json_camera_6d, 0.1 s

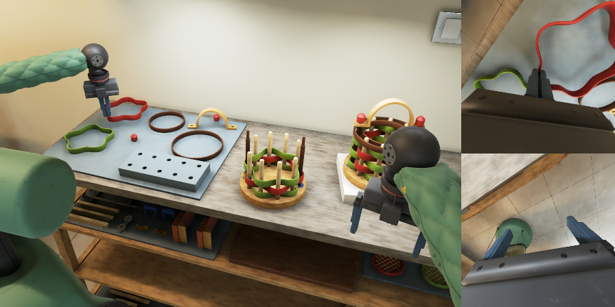R 308 169 771, 1 83 56, 85 29 -44, 110. L -447 -148 1395, 1 83 56, 97 -15 19, 3. Camera 718, -1 -82 -57
{"right": {"position": [0.308, 0.169, 0.771], "rotation": [0.531, -0.483, 0.696, 0.847, 0.290, -0.445], "gripper": 0.110}, "left": {"position": [-0.447, -0.148, 1.395], "rotation": [-0.241, -0.545, 0.803, 0.970, -0.147, 0.191], "gripper": 0.003}}

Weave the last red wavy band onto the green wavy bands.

{"right": {"position": [0.308, 0.169, 0.771], "rotation": [0.531, -0.483, 0.697, 0.848, 0.291, -0.444], "gripper": 0.110}, "left": {"position": [-0.431, -0.164, 1.368], "rotation": [-0.258, -0.548, 0.796, 0.966, -0.154, 0.207], "gripper": 0.000}}
